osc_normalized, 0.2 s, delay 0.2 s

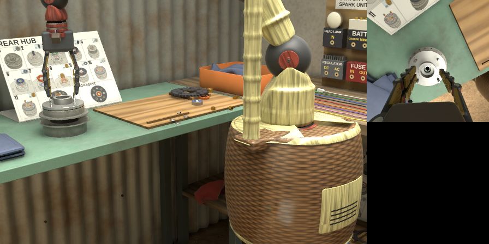R 511 492 976, 0 -1 -100, -39 -92 1, 68. Base. Camera -975 1071 1306, 79 -55 -27, -57 -82 -1

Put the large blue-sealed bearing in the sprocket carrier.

[-0.004, -0.323, 0.018, 0.000, 0.000, 0.000, 0.13, 0.000, 0.000, 0.000]
